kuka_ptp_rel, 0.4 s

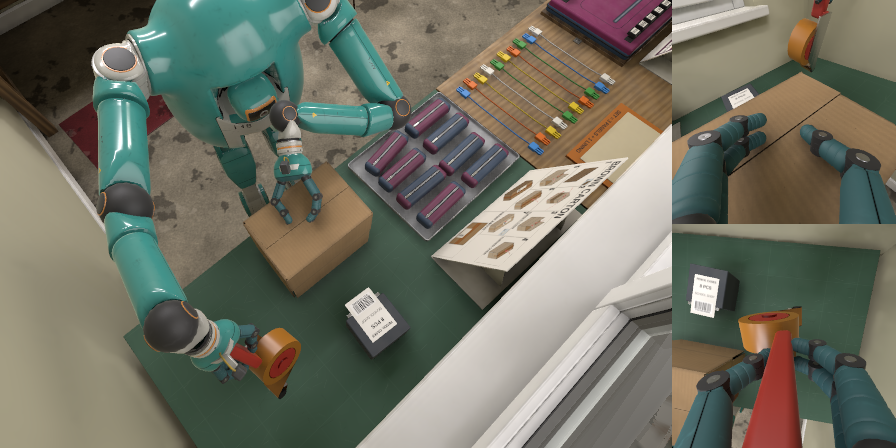R joints 94 39 -28 40 60 -100 80, 687 -257 286, 20 15 -97, 40 -91 -6, 16, tips 0 -18 145, 12 15 146, -12 15 146. L joints 63 29 -60 134 3 -97 145, 445 -30 211, 82 -31 -48, -44 -88 -18, 37, tips 0 27 145, 12 -27 146, -12 -27 147. Torso joints 459. Base. Camera 832 -116 1096, -34 16 -93, 47 88 -2

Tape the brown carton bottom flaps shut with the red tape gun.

R: PTP_REL {A1 -6.12, A2 10.43, A3 3.61, A4 22.35, A5 12.64, A6 -7.64, A7 14.94}
R: GRIP(1.3)
L: PTP_REL {A1 -0.73, A2 0.03, A3 -0.40, A4 -1.03, A5 -0.17, A6 0.52, A7 0.00}
L: GRIP(37.8)
